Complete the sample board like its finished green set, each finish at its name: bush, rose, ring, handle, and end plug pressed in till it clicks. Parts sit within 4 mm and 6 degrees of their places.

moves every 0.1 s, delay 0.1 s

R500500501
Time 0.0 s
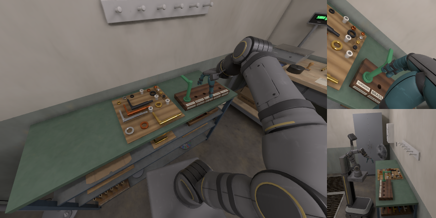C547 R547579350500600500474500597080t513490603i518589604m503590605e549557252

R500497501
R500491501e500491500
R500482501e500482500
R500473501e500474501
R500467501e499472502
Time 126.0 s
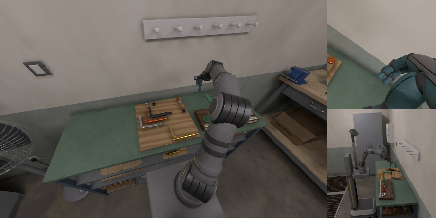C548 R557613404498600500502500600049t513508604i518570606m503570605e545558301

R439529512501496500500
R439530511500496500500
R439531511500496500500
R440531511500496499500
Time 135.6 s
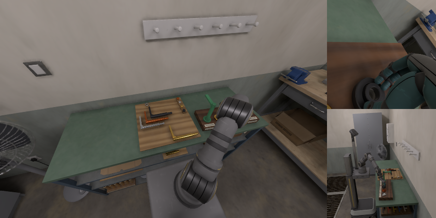C548 R622655378499600503578499563032t512515604i518561606m503560605e558569308

R485459505500496500500i500505500
R472456510500494500500
R462455513500492500500
R455454516500490500500m501501500
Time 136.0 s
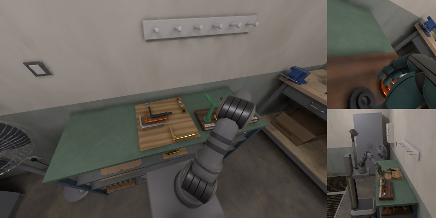C548 R617643379499600503575499566049t512508604i518570605m503569605e554564304

R452454516499489500500
R451454517499489500500
R450455518499489500500
R449458520500489500500
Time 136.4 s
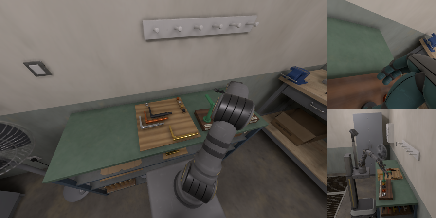C548 R602628384499600503567498574049t512508604i518570606m504570605e547558299

R447463521500488500500
R445470525500488500500
R443478528499488500500
R442488532499488500500
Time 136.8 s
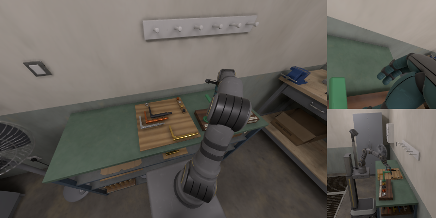C548 R585615391499600503557498582049t512508604i518570606m504570605e541555297

R441496534499488500500e494507515
R440503534500489500500
R440508532500489500500
R439513528500489500500
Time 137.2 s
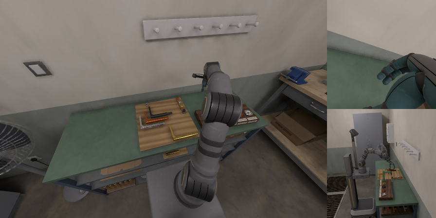C548 R566613402499600501545499589049t512508604i518570606m504570605e539557301

R437517523500488500500
R437520518500488500500
R437522513500489500500
R437524509500489500500
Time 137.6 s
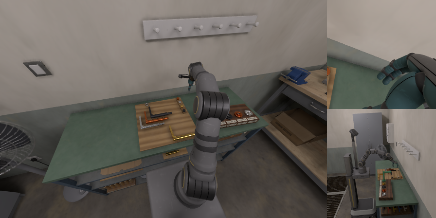C548 R545618410499600501533499594049t512508604i518570606m504570605e534560307

R437526506500489500500
R437527504500489500500
R437527504500489500500
R437527504500489500500
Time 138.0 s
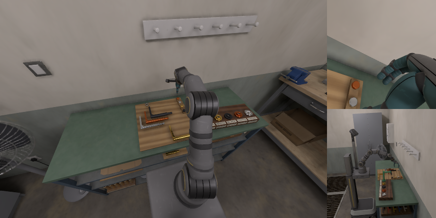C548 R524626413499600501521500598049t512508604i518570606m504570605e529563310

R437527504500489500500
R437527504500489500500
R437527503500489500500
R437527503500489500500
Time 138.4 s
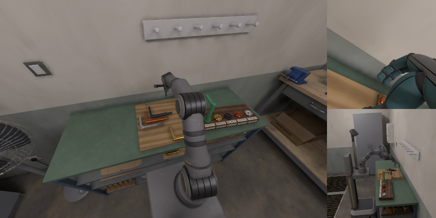C548 R503635414500600500508500600049t512508604i518570606m504570605e522568314

R437527503500489500500
R437527504500489500500
R439527504500489500500
R443529503500489500500
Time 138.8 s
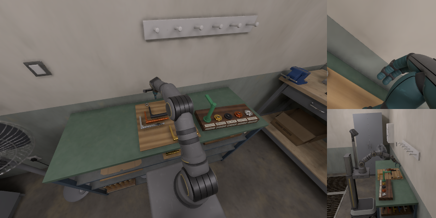C548 R482644416500600500496500600049t512508604i518570606m504570605e513576319

R451531503501491501500
R466530502501494501500
R481527501
R492518500
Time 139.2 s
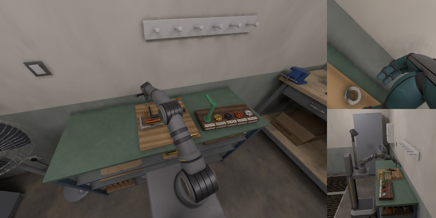C548 R465654417500600500485500599049t512508604i518570606m504570605e506588323

hold
hold
hold
hold
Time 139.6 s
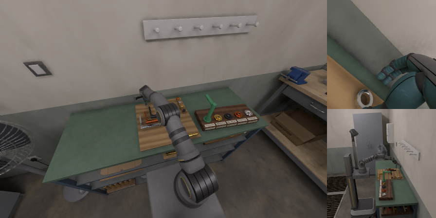C548 R463659417500600500484500599049t512508604i518570606m504570605e505591324

hold
hold
hold
R502499500
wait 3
R502508500t500504500i500498500m500497500
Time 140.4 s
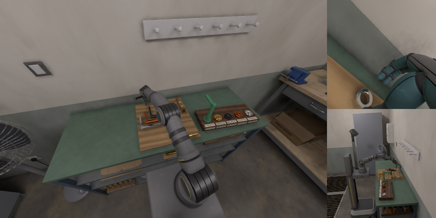C548 R463659417500600500484500599049t512508604i518570606m504570605e505590324

R502516501t500506500i500495500m500495500
R503521501
R502520501t500505500i500495500m500495500
R502516500t500504500i500495500m500495500
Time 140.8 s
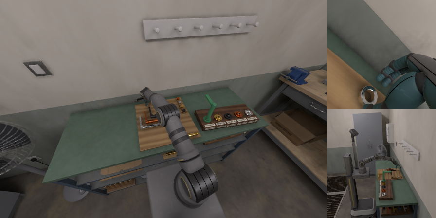C548 R464664417500600500484500599040t512513604i518566606m504566605e505592325

R501511500t500504500i500494500m500495500
R500506500t500503500i500494500m500495500
Rt500503500i500494500m500495500
Rt500503500i500494500m500495500
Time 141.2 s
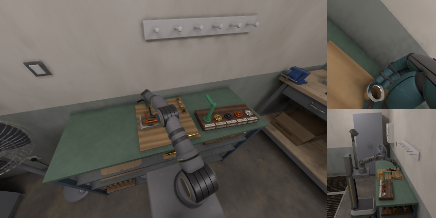C548 R464667417500600500484500599030t513517604i518559606m504560605e504595325

Rt500499500i500499499m500495500
Ri500500499m500495500
R501500500t501504500i500495499m499500500
Rt501511498i500491498m500500499
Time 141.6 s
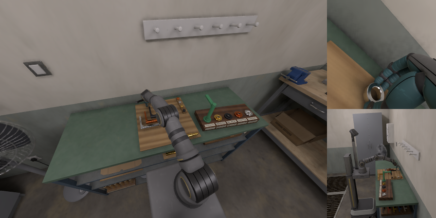C548 R464668417500600500484500599028t512516604i518558605m504555605e504595325

R501498500t501512498i500492499m500500499
R502488500m500498499
R504475500t501511498i499492498
R514461500500502500500t501511498i499491497m500497499
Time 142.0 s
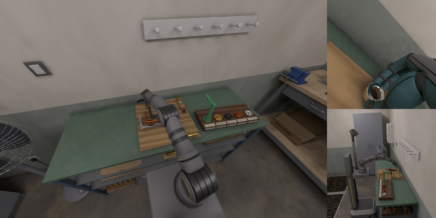C548 R464666417500600500484500599026t512518604i518557606m503556605e504594325

R526452499499505499500t501512498i499490497
R539450498499508499500
R548452498499510499500t502514497
R554454498499511499500t502515496i500489497m500497499e525466488
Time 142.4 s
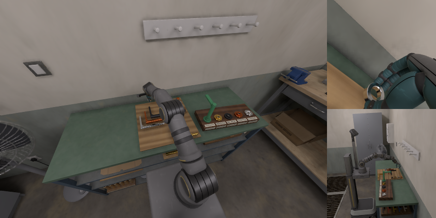C548 R472651417500600500490500599025t512518604i517556605m503556605e508584323

R556456498498512499500t502517496i500488497
R558458497498512499500t502516496m500496499
R559460497499512499500
R561464497499512499500
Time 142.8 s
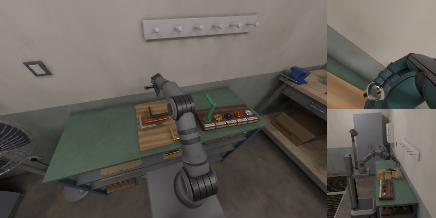C548 R491637416501600498503501600025t512518604i518556606m503555605e516574318

R563467497499512499500
R565472497498512499500
R567476497498512499500
R568481497499512499500
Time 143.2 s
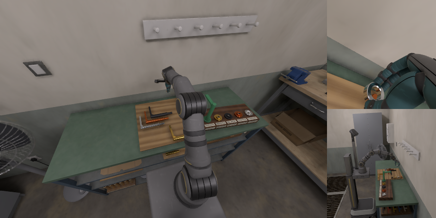C548 R512626415502600497517502598025t512518604i518556606m503555605e523567314

R569485496499512499500
R568489496499512499500
R564492496499511499500
R553494497499509499500
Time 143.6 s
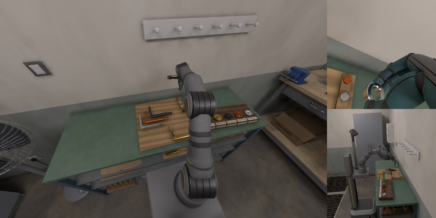C548 R534621414502600496531503595025t512518604i518556606m503555605e529564312

R540496498499507499500
R524497499
hold
hold
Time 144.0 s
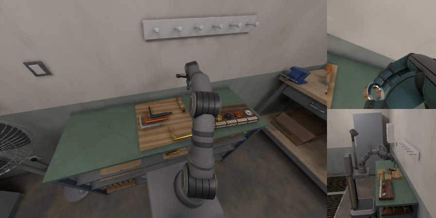C548 R547620413502600495538504593025t512518604i518556606m503555605e533565312

hold
hold
R500500500
hold
hold
R499500500
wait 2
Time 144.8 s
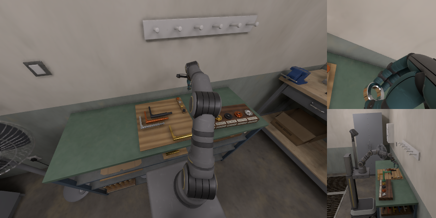C548 R547620413503600495538504593025t512518604i518556606m503555605e533565312

R500500500
Rt503516496i499487496m501497499
hold
B500499500
B500491500
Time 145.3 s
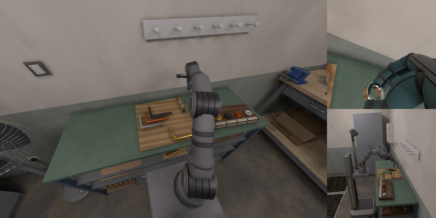C548 R547620413503600495538504593025t513518604i518556606m504555605e533565312

B500476500
B500461500
B500452501
B500450501
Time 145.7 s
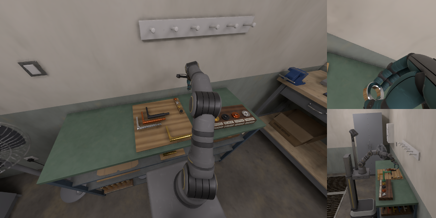C547 R550619416503600495537504593025t513518604i518556606m504555605e537564316

B500456500
B500469500
B500486500
hold
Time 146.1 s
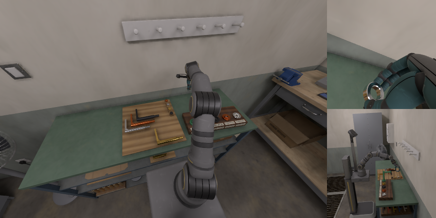C547 R545617414502600494538504592025t513518604i518556606m504555605e530561313

hold
R512498495500502500500 B500500500
R526497490500505500500
R541495483501508500500
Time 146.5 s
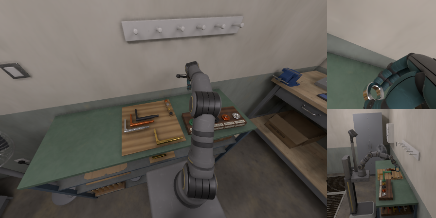C547 R545617413503600495538504592025t513518604i518556606m504555605e531561312

R551493477501510500500
R559492473501511500500
R563492472501512500500
R564492472501512500500
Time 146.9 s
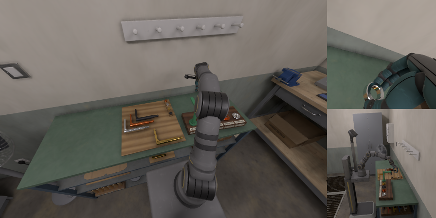C547 R560615406502600495547503588025t513518604i518556606m504555605e534558308

R564492472501512500500
R564493471501512500500
R565494471501512500500
R565499472501513500500
